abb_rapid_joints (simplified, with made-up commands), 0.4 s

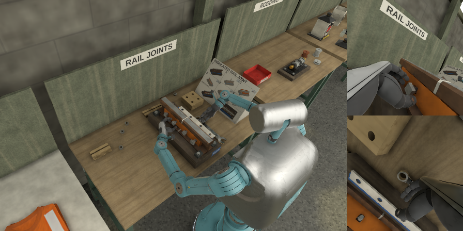R joints 55 30 -44 51 101 -78 90, 568 -162 73, -1 100 -5, 0 -5 -100, 30, tips 15 24 125, 24 69 125, 7 69 125. L joints 36 13 -20 67 97 -37 -12, 621 60 115, 9 -94 -33, -97 0 -24, 42, tips 15 -18 125, 24 -76 126, 6 -75 125. Torso joints 309. Base. Camera -119 795 1329, 48 -48 -74, -64 -77 8
T_ROB_R: MoveAbsJ [55.4,29.9,-44.5,51.2,100.5,-78.4,90.2], v10, fine, tool0;
T_ROB_R: g_MoveTo 30.0;
T_ROB_R: Set_thumb [15.3,24.2,124.6];
T_ROB_R: Set_index [24.0,69.1,125.1];
T_ROB_R: Set_middle [6.7,69.3,125.0];
T_ROB_L: MoveAbsJ [36.2,12.9,-19.8,66.7,97.2,-37.3,-12.1], v10, fine, tool0;
T_ROB_L: g_MoveTo 42.1;
T_ROB_L: Set_thumb [15.2,-18.3,124.5];
T_ROB_L: Set_index [24.2,-75.6,125.7];
T_ROB_L: Set_middle [6.1,-75.1,124.9];
Set_torso [309.2];
Set_base [0.0,0.0,0.0];

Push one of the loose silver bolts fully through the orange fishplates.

T_ROB_R: g_MoveTo 29.9;
T_ROB_R: Set_thumb [15.5,25.0,124.1];
T_ROB_R: Set_index [24.0,69.2,125.1];
T_ROB_R: Set_middle [6.7,69.1,125.2];
T_ROB_L: MoveAbsJ [36.3,12.6,-20.0,66.6,97.0,-37.0,-12.1], v10, fine, tool0;
T_ROB_L: g_MoveTo 36.7;
T_ROB_L: Set_thumb [15.2,-23.3,124.5];
T_ROB_L: Set_index [24.2,-69.6,125.7];
T_ROB_L: Set_middle [6.1,-71.1,125.9];
